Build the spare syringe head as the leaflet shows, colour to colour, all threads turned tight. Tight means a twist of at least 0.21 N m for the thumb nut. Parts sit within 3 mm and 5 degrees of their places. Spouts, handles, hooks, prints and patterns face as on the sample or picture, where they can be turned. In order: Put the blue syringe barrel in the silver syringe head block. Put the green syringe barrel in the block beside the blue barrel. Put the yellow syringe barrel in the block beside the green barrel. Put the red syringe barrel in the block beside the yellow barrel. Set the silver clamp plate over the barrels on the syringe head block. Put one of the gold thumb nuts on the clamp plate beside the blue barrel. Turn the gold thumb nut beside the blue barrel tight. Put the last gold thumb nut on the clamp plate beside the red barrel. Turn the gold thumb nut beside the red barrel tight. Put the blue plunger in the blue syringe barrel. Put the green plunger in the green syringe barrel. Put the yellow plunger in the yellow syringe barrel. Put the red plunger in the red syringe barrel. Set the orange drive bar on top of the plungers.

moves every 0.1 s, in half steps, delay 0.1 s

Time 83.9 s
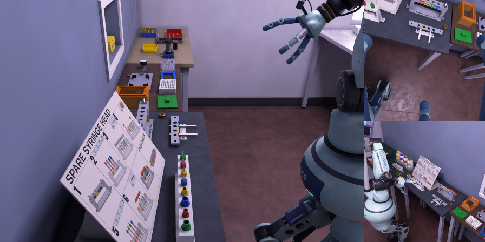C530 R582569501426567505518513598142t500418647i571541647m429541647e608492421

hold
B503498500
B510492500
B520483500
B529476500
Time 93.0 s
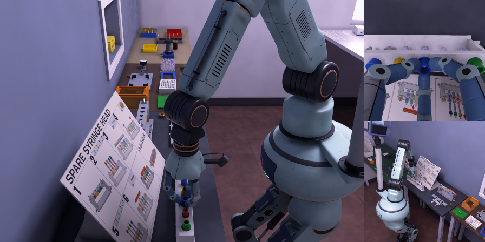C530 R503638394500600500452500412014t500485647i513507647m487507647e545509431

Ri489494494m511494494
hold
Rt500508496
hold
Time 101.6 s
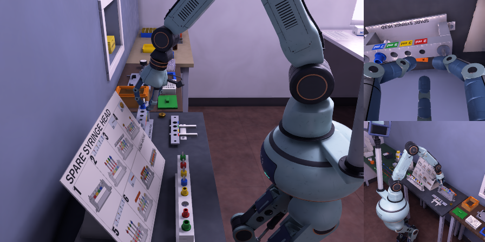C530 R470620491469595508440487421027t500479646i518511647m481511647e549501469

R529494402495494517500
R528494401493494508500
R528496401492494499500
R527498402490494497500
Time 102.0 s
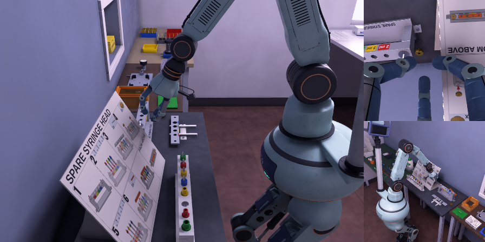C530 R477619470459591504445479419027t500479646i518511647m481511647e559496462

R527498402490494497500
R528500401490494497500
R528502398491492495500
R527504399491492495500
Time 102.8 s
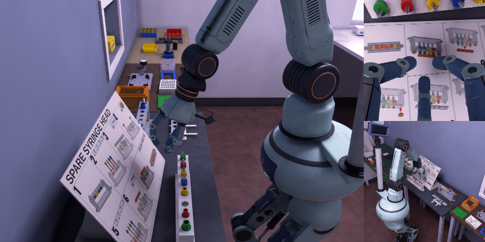C530 R489620426464593489451471418027t500479646i518511647m481511647e564494454

R525512400498494484500
R525512400502494480500
R524512399504494476500
R526512398506496475500
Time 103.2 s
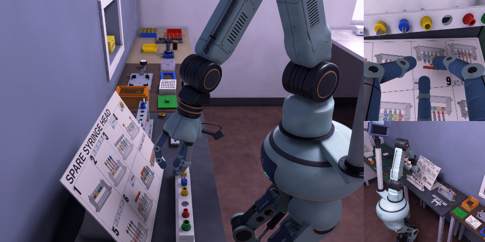C530 R495622404476596488451477416027t500479646i518511647m481511647e560497447

R525512400508496478500
R523514404511496478500
R521518414512496480500
R514528435510496484500
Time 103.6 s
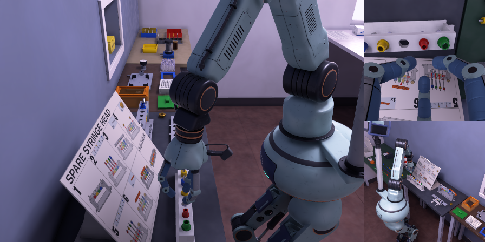C530 R501625383493600495451492413027t500479646i518511647m481511647e552503434

R511538456507498489500
R505544481503498495500
R502542496
R500534500
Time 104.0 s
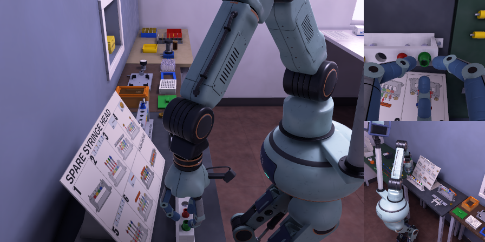C530 R503634375500600500452500412027t500479646i518511647m481511647e547511423

R498522501
R498510501
hold
hold
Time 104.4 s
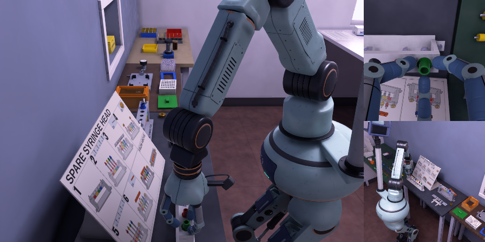C530 R503638375500600500452500412027t500479646i518511647m481511647e545514421

R500500500t500504500i495497500m505497500
hold
Rt500504500i495497500m505497500
Rt500504501i495497500m505497500
Rt500504501i495497500m505497500
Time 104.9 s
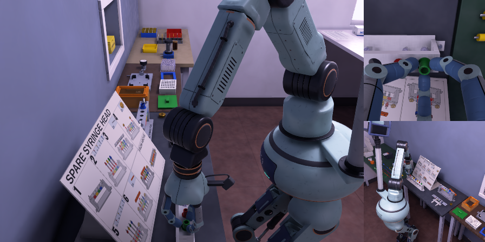C530 R503638375500600500452500412018t500483646i514508647m485508647e545514421

Rt500505500i495497500m505497500
Rt500502498i497498498m503498498
Rt500505497i493495496m507496496
Rt500508496i489493493m511494493
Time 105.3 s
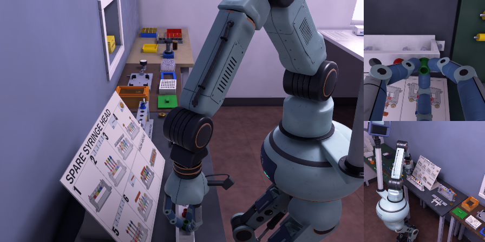C530 R503638375500600500452500412013t500485647i512507648m488507648e545514421

Rt500510496i488493493m512493493
hold
hold
R501492502i488494493
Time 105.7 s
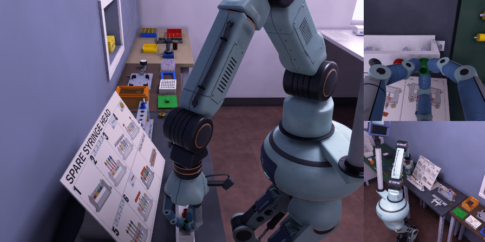C530 R503638375500600500452500412011t500486647i511506647m489507647e545514421

R504482502498500501500
R505472503497500502500
R504462505497500502500
R504446505
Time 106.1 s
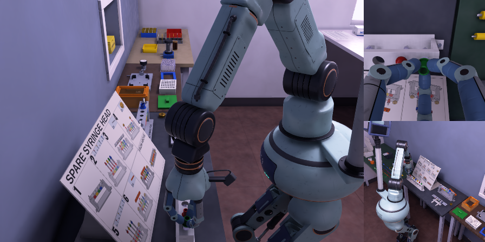C530 R504634375499600499452498412011t500486647i511506647m489507647e547511423

R505434503
R504430502
R502432506m510492494
R498442520497502505500
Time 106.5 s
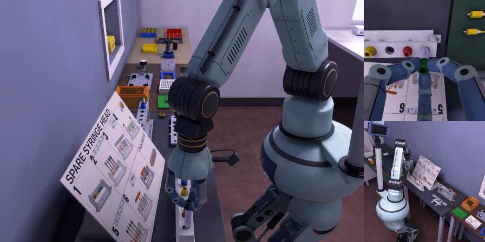C530 R504621376498600498452497412011t500486647i511506647m489507647e552505429

R494454538492504509500
R491468566488504514500
R487480590487504518500
R487488602489504522500
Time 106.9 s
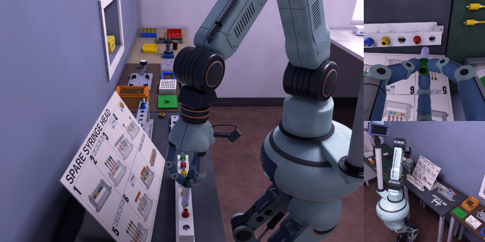C530 R503611384491599492451489414011t500486647i511506647m488507647e560498439

R487490605492504522500
R485490607493504523500
R485492607496506524500
R482494606501506520500
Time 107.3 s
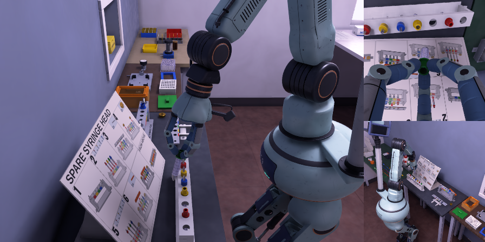C530 R499608407474595485451474417011t500486647i511506647m488506647e572492454

R478494607505506516500
R473496604509506511500
R470498603511508504500
R468500605511508501500t500509495i489495494
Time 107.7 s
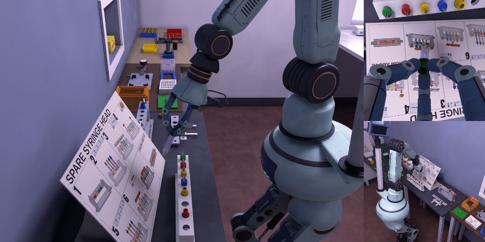C530 R495606430462592488452469418011t500486647i511506647m488506647e579490459

R466502604511508501500
R462504602512508503500
R460504604511506504500
R460506604510506503500
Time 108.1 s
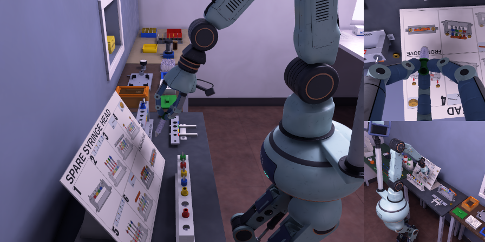C530 R488607453460592497447474419011t500486646i511506647m488506647e577490460

R457506603510508500500
R456508602509508495500
R454510603507506489500
R453510601506506482500
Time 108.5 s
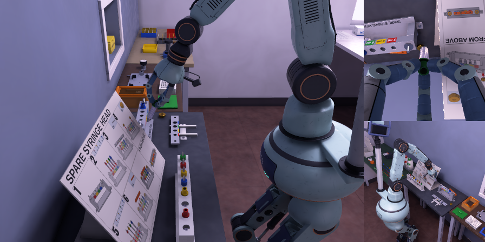C530 R479608476461592504444479420011t500486646i511506647m488506647e568492462

R453510599503506478500
R452508594499504473500
R454508590496504473500
R462508577494504474500
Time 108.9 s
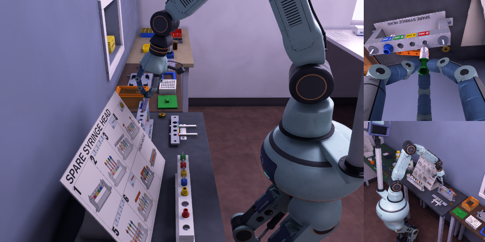C530 R470610498477597506438490422011t500486646i511506647m488506647e552500470

R469508561493504475500
R477506542493504478500
R486504524495502484500
R495500509498500491500
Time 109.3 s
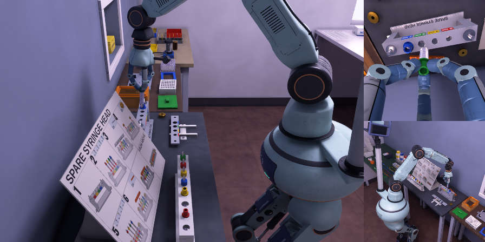C530 R463612512496600501435498424011t500486646i511506647m488506647e538511479

R500500503
hold
hold
R499508498
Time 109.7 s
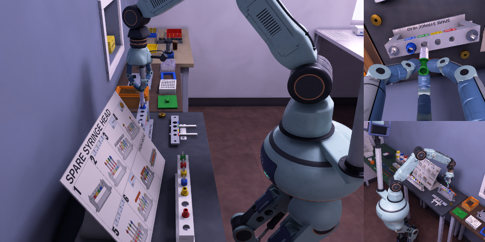C530 R463612513500600500435500424011t500486646i511506647m488506647e535513481

R498516497502500499500
R499520498
R499524498
R500528500
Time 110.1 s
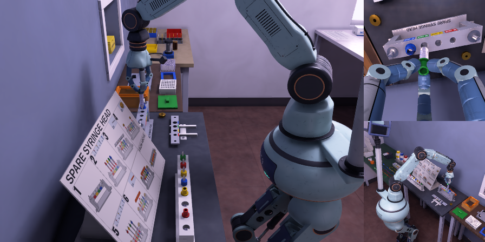C530 R462615513501600501435501424011t500486646i511506647m488506647e534514481

R500534500
R500540500
R498546501
R498544501
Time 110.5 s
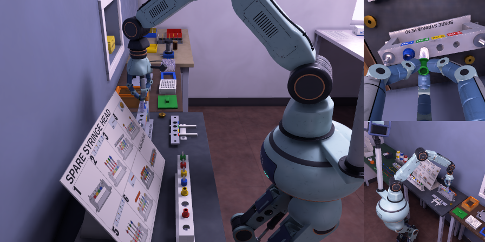C530 R462622513501600501435501424011t500486646i511506647m488506647e532517482

R500542500
R500534500
R500528500
R500518500
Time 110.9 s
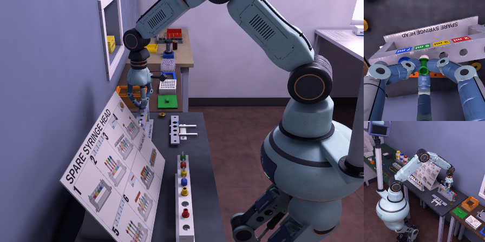C530 R462631513501600501435501424011t500486646i511506647m488506647e528520483

R500512500
hold
hold
Rt500507497i492496496m508494495
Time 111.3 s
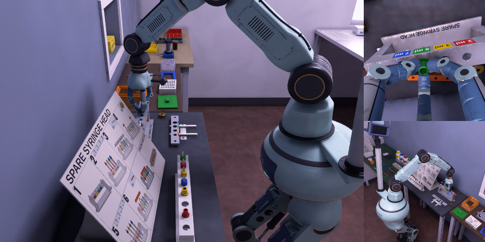C530 R462634513501600501435501424011t500486646i511507647m488506647e527521483

Rt500502499i497499499m503498499
Rt500499500i501500500m499501500
Rt500497500i503501500m497502500
R500502500t500495500i504502500m496502500
hold
Rt500499500i503502500m497501500
hold
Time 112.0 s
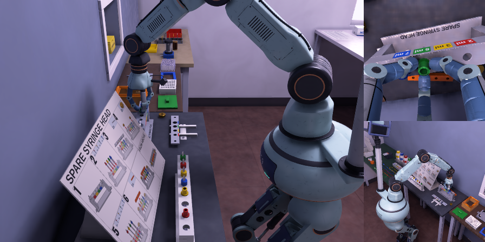C530 R462634513501600501435501424020t500481646i515508647m485509647e527522483

Rt500501500
Rt500499500
Rt500499500
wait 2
R500492500t500499500i501501500m499501500
R500482500
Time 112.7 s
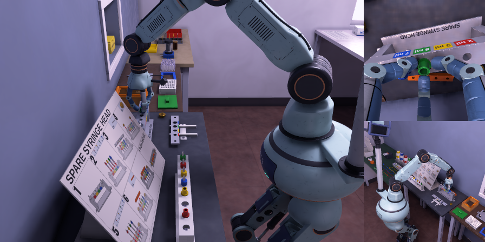C530 R462634513501600501435501424023t500481646i517510647m483509647e527522483

R500470500
R502464499501500502500
R506464488503500507500
R512466473505498516500
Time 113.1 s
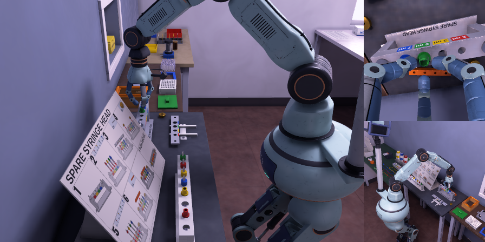C530 R462628513499600501435501424025t500480646i518510647m482510647e530519482

R523476448507498525500
R529490428508498529500
R537498412507496531500
R539502408504494530500
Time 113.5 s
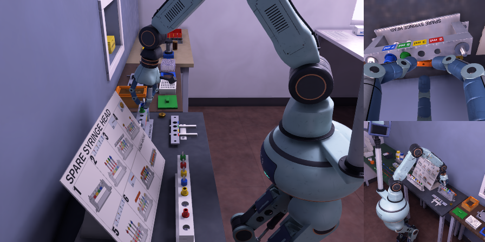C530 R467623500479598507437492423025t500480646i518510647m482510647e541507474

R539504408499494524500
R538504406497494515500
R536502404495494507500
R535502403494494499500
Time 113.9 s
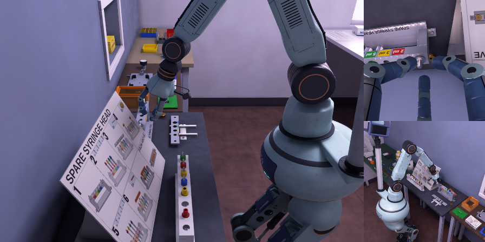C530 R475624479464593506442482420025t500480646i518510647m482510647e552499466

R535502403493494495500
R535502403493492495500
R535504406492492496500
R536504404491492495500
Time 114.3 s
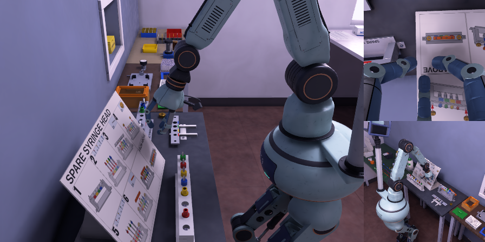C530 R483624458466594500446480418025t500480646i518510647m482510647e557497460

R535502403491492495500
R534502401493492495500
R534502401495494491500
R535504403498494484500
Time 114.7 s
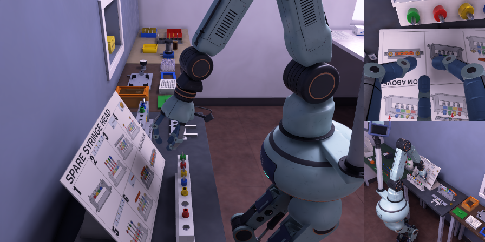C530 R490625437469595494450478416025t500480646i518510647m482510647e560495455

R534504401500494477500
R531502404502494473500
R529506408506494472500
R526510418507496474500
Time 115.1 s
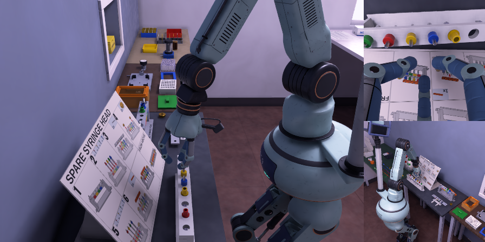C530 R498626415486599494450488414025t500480646i518510647m482510647e558497448

R520522438508496478500
R513534459506496485500
R505542481504498492500
R501542494
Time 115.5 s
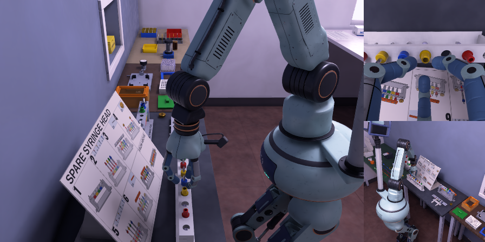C530 R503631403500600500452500412025t500480646i518510647m482510647e551503439

R500532500
R500522503
hold
R500502500
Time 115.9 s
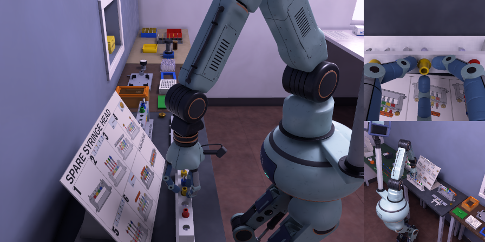C530 R503638403500600500452500412025t500480646i518510647m482510647e546506436

hold
hold
Rt500505500i495497500m505497500
hold
Rt500505500i495497500m505497500
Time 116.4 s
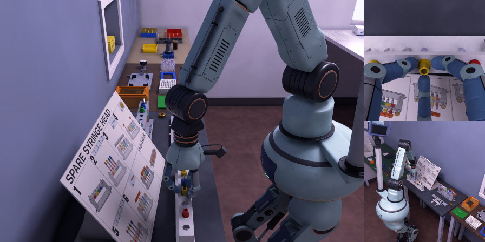C530 R503638403500600500452500412021t500482647i516509647m484509647e546507436

Rt500505500i495497499m505497499
Rt500505500i495497499m505497499
Rt500505500i495497500m505497500
Rt500502499i497498498m503498498
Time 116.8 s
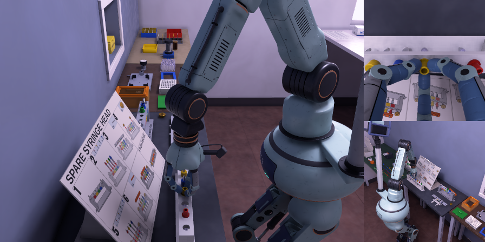C530 R503638403500600500452500412011t500487647i511507647m488507647e546507436

Rt500505497i493496495m508496495
R500502500t500508495i489493492m512493492
hold
Ri490494494m510494494
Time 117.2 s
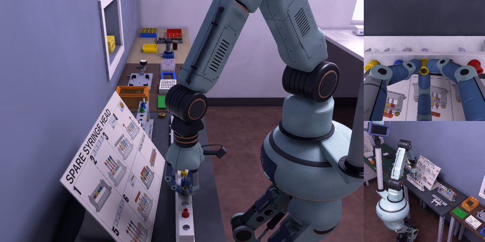C530 R503638403500600500452500412009t500487646i510506646m489506646e546507436

hold
hold
R501492502498500501500
R501482502497500502500
R502472503
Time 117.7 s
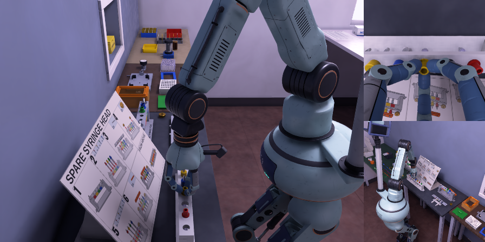C530 R503637403500600500452500412009t500487646i510506646m489506646e546506436

R504462505498500501500
R504448505
R504434505
R502430503
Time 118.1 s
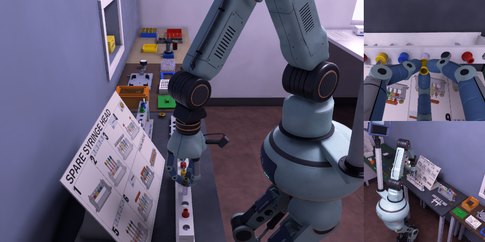C530 R503629404498600498452498412009t500487646i510506646m489506646e552502440

R501434504498500501500
R498444517497502505500
R496454534493502513500
R492468557491504520500
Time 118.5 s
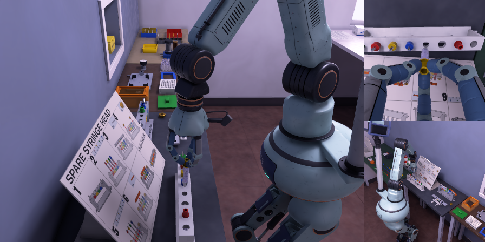C530 R503614406496600497451495413009t500487646i510506646m489506646e561496446

R487478580491504527500
R484484592494504531500
R482486596494504531500
R481490597498506527500
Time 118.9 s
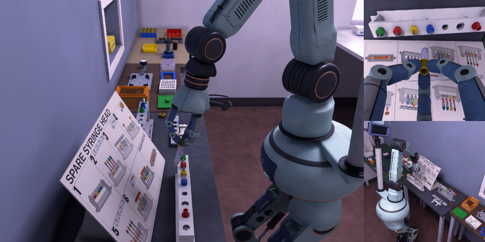C530 R500609422477597490452480415009t500487646i510506646m489506646e574491456

R478492597505508522500
R471494595507508512500
R467496596509508505500
R462500594510508503500
